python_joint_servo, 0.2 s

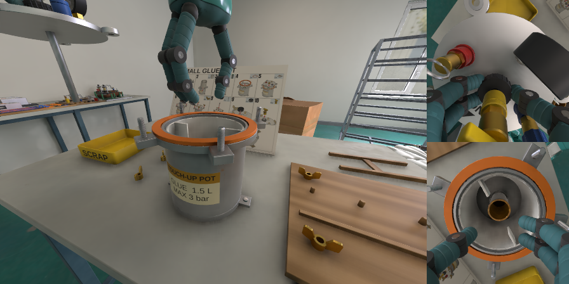R joints 112 23 -74 79 102 -92 -67, 429 89 205, 0 0 -100, -84 54 0, 48, tips 0 -33 145, 12 32 147, -12 32 147. L joints 111 87 -75 91 -69 107 -26, 439 377 336, 0 0 -100, 54 -84 0, 27, tips 0 21 145, 12 -23 146, -12 -23 146. Torso joints 476. Base. Head 13 24. Camera 198 22 223, 89 21 -41, 23 -97 0
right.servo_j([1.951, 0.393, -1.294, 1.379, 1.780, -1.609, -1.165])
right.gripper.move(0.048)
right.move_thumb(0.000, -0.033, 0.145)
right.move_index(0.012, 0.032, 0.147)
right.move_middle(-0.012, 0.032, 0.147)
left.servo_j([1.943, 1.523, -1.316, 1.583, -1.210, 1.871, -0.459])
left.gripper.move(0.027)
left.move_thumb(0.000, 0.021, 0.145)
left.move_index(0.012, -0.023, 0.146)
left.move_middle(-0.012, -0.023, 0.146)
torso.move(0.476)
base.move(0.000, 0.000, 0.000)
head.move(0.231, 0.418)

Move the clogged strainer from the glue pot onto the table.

right.servo_j([1.927, 0.391, -1.315, 1.399, 1.762, -1.579, -1.155])
left.servo_j([1.947, 1.520, -1.315, 1.579, -1.209, 1.877, -0.458])
left.gripper.move(0.012)
left.move_thumb(0.000, -0.020, 0.119)
left.move_index(0.012, 0.012, 0.130)
left.move_middle(-0.012, 0.012, 0.129)
